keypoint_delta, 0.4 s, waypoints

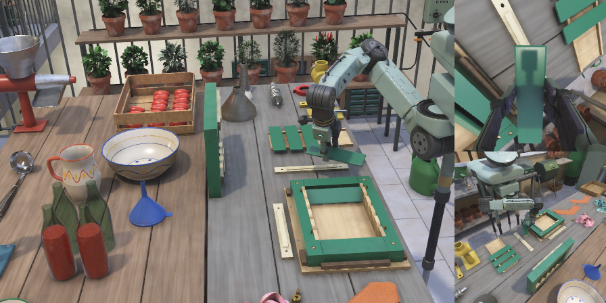R 286 876 1508, 18 92 33, 45 -38 81, 47. Base. Camera 1848, -2 50 87, 100 5 0

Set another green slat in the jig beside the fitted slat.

R498517352492485555440472546 B500500500
